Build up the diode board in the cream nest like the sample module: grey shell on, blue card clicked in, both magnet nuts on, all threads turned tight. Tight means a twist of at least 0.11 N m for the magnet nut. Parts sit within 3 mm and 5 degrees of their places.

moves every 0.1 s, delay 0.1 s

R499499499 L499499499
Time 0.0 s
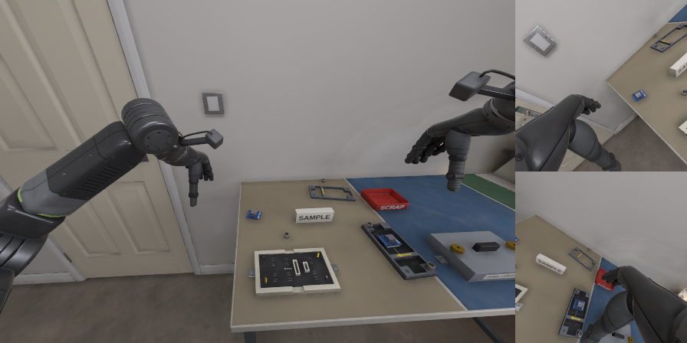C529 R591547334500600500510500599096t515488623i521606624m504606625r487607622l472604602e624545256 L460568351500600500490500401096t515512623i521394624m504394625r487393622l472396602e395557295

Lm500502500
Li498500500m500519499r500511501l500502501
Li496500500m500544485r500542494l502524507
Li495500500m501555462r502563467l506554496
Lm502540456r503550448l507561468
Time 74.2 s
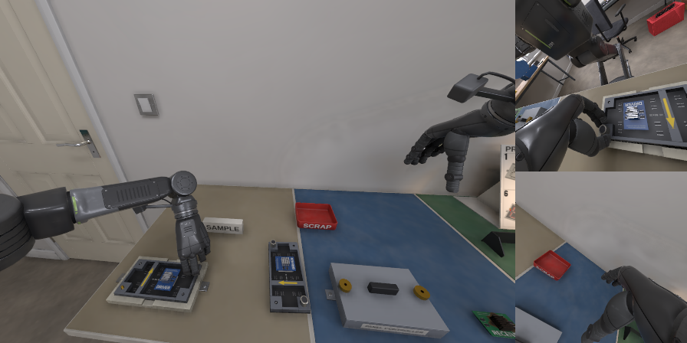C529 R591548334500600500510500599096t515488623i521606624m504606625r487607622l472604602e624545256 L452614326499600500450499586018t515470624i523438625m507437625r490458559l478460554e396549295

L500499499500442500500r500502505l500501504e463497465
L500499499501441500500r500501505l501501504
L500499499501443500500r500500502
L500499499501447499500r500500502e475494466
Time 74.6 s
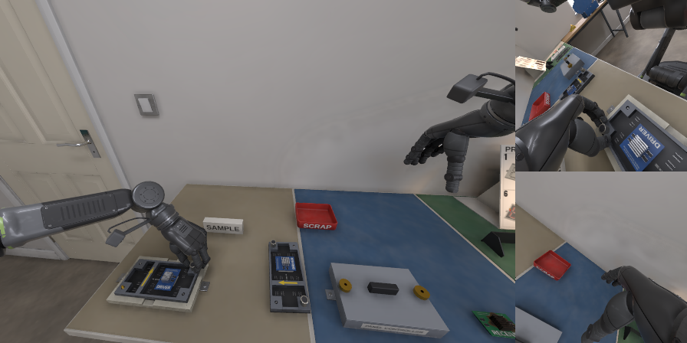C529 R591548334500600500510500599096t515488623i521606624m504606625r487607622l472604602e624545256 L452615326499600500403499522019t515471624i523436625m507436625r490460565l479461558e381549282

L500498498501454499500l500500501
L501498498501459499500
L501500498500462500500
L501499499500464500500e495498491
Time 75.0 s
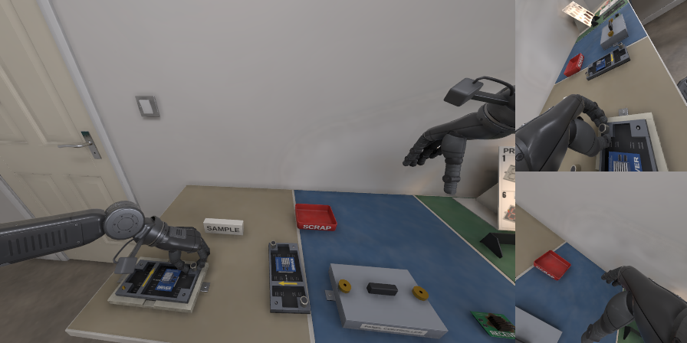C529 R591549335500600500510500599096t515488623i521606624m504606625r487607622l472604602e624545257 L452616327499600500408499460019t515471624i523436625m507436625r490460566l479461560e373547271

L500499499500465500500e496506495
L500499499500465499500e496513498
L499498500500461500500
L499498500501457500500
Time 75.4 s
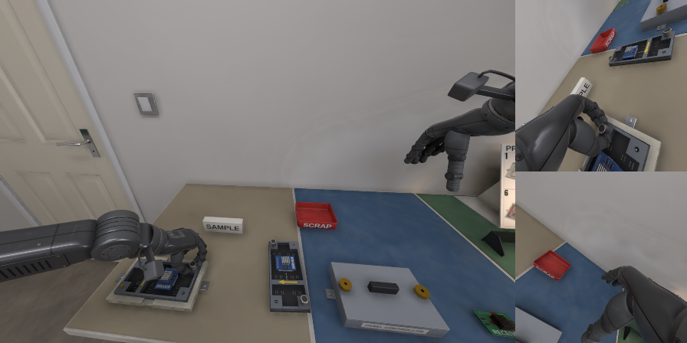C529 R591547334500600500510500599096t515488623i521606624m504606625r487607622l472604602e624544256 L452614326500600499438499422019t515471624i523436625m507436625r490460566l479461560e371547267

L501497501501452500500e512514523
L501499500500448500500
L500500500500445500500
L500499500501442500500e541491547
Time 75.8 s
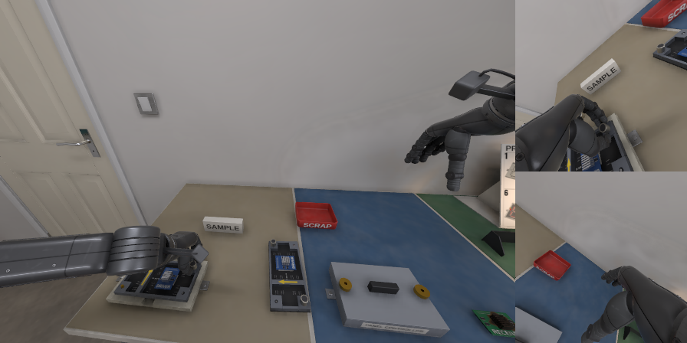C529 R591547334500600500510500599096t515488623i521606624m504606625r487607622l472604602e624545256 L452614326500600499501499400019t515471624i523436625m507436625r490460566l479461560e376552276

L500500500500441500500e549488546
L500499499500441501500e549490541
L500500498499442501500e551484534
L500499498499441501500e549473526
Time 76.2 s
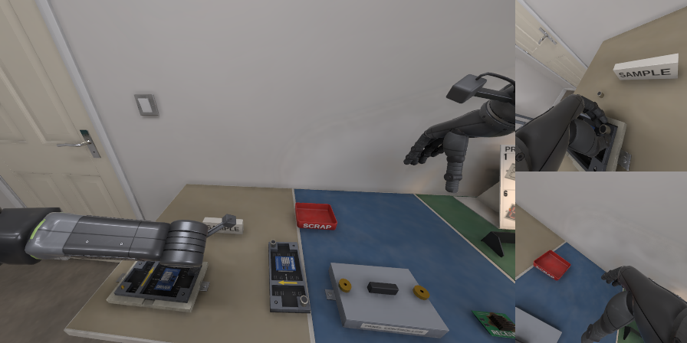C529 R591548334500600500510500599096t515488623i521606624m504606625r487607622l472604602e624545256 L452615326501600501573500432019t515471624i523436625m507436625r490460566l479461560e393549293

L499498500499444501500e543468517
L499498499499451500500e534477511
L500499499500464500500
L499500499500481500500e510499504
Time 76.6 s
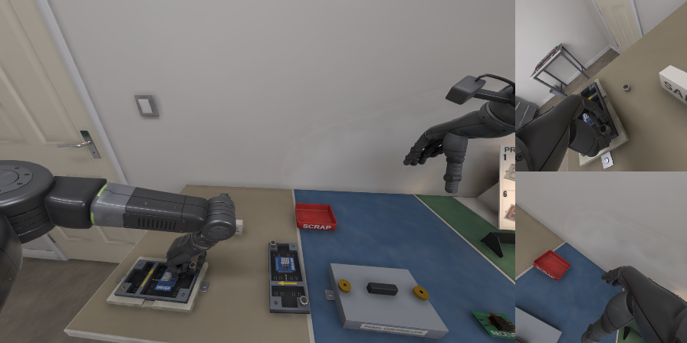C529 R591548334500600500510500599096t515488623i521606624m504606625r487607622l472604602e624545256 L452615326500600500600500497019t515471624i523436625m507436625r490460566l479461560e409539301

L499499500500493500500
L499499499
hold
Lt500498500m500502500
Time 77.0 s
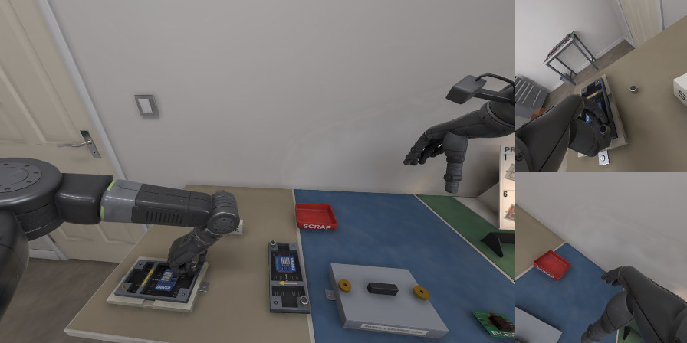C529 R591548334500600500510500599096t515488623i521606624m504606625r487607622l472604602e624545256 L452615327500600500600500508019t515471624i523436625m507436625r490460566l479461560e412538302

Lt500495500i500503500m500505500
L499499499499500499500m500505500
Lt499500500i500503501m500505500
Lt500501500i500504501m500506500
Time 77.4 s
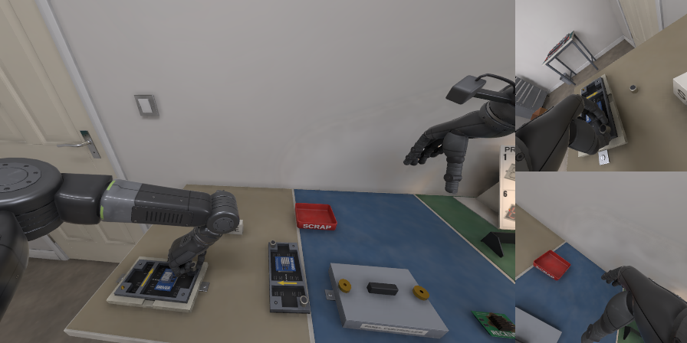C529 R591548334500600500510500599096t515488623i521606624m504606625r487607622l472604602e624545256 L452615326500600500600500508014t515468625i523438625m507440626r490460566l479461560e412538301

L499499499i500505500m499501500
L499499499500501500500i500507499
L500499499500512500500t500495499i500503499m500503499
L500499499501525500500t501489497i499504498m500506498r500500498l500499498
